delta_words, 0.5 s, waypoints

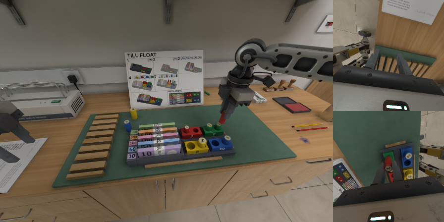R 220 296 338, 1 100 0, 12 0 -99, 20. L -399 290 183, 0 100 0, -12 0 99, 48. Base. Camera 435, 0 65 76, 100 0 0

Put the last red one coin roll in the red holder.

R left 96 down 11 near 12 tipleft 1 close 20 L right 0 tipaway 0 B499500500
